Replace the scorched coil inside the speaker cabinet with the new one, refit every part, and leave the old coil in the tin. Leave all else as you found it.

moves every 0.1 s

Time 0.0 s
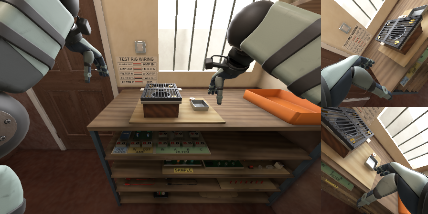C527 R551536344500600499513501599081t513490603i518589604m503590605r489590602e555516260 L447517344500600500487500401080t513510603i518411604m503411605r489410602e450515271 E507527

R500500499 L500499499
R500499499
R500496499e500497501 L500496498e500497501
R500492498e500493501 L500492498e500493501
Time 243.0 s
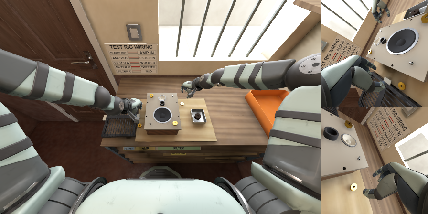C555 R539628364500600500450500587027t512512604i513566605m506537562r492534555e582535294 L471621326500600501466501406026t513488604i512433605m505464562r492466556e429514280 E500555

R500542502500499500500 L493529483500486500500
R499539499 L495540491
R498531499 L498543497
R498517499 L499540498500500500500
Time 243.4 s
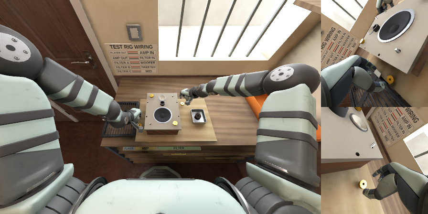C555 R539644364500600500450500586027t512512604i513566605m506537562r492534555e580545300 L470637322500600500474500404026t513488604i512433605m505464562r492466556e437522291 E500555

L500531498
L500516498
hold
hold
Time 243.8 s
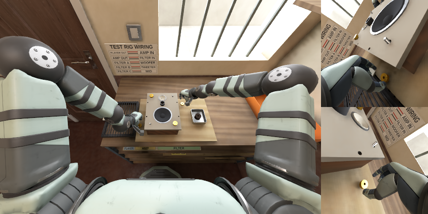C555 R539644364500600500450500586027t512512604i513566605m506537562r492534555e580546300 L470643322500600500474500404026t513488604i512433605m505464562r492466556e438530297 E500555

L500500499
R500501499t500502500i500498500 L500502500t500498500i500502500
R500508499t500506500i500494500 L498508499t500494500i500506500
R501514498t500509500i500491500 L497514498t500491500i500509500
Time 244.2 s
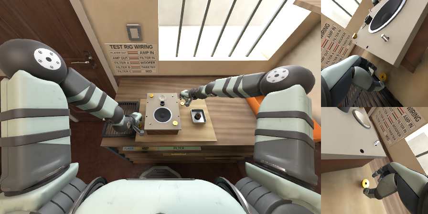C555 R539646364500600500450500586021t512516604i513562605m506537562r492534555e580547301 L469646322500600500474500404021t513484604i513437605m505464562r492466556e437532298 E500555

R501516498t500511500i500490500 L498516499t500489500i500510500
R501514499t500505500i500494500 L499515499t500495500i500506500
R500509499t501504499i501495499 L500509499t500496499i501505499m500500499r500500499
R500505498t501505499i501493498m500500498r500500498 L500504499t501491497i502510497m500500498r500500498
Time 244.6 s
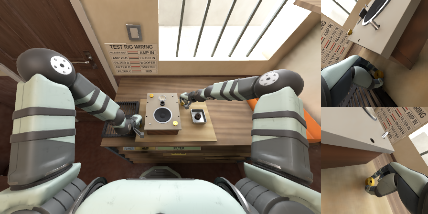C555 R539652363500600500450500586012t512522604i513556605m506537562r492534555e580551302 L469651322500600500474500404011t513478604i513444605m505464562r492466555e437537301 E500555

Rt501508498i501491498m500500497 L500501498t501487496i502514496m500500497r500500497
Rt501509498i501491498r500500497 Lm500500497
Rt501510498i501490498m500500497 Lm500500497r500500498
Rt501512497i502489497r500500498 Lm500500497r500500498
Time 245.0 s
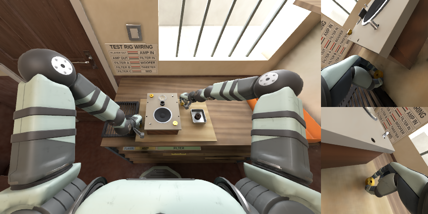C555 R539652364500600500450500586011t513523604i513555605m506537558r492534552e580552302 L469651322500600500474501404010t513477604i513445605m505464558r492466552e437538302 E500555

R500498499t501513497i502488497m500500497r500500498 L500498499r500500498
R500493499t501515496i502486496r500500498 L500493499m500500497r500500498
R500480499e504490495 L500481500
R499466499t501514496m500500498r500500498 L500468500m500500498r500500498
